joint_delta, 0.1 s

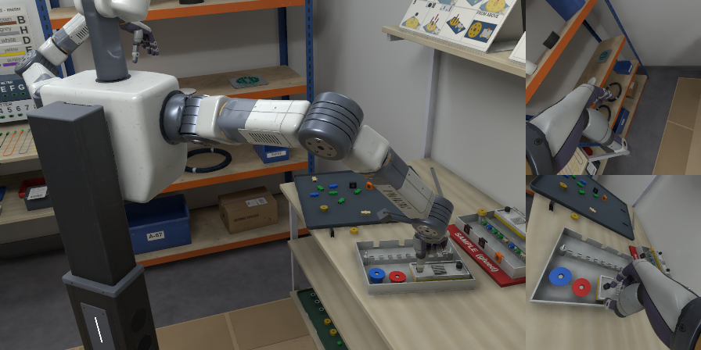R joints 56 112 -112 80 1 33 78, 214 -704 75, 0 0 -100, 100 7 0, 12, tips 15 28 124, 15 67 126, 6 43 74, -10 40 66, -22 40 59. L joints 96 57 -59 103 75 -98 40, 551 296 464, 0 0 -100, -100 0 0, 96, tips 15 12 123, 21 -106 124, 4 -106 125, -13 -107 122, -28 -104 102. Torso joints 766. Base. Camera -817 -796 814, 81 40 -44, 41 -91 -6

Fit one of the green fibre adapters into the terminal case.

R481509525512489499516510t500492500i500507499m500500500r500500499l500500500 B500500500
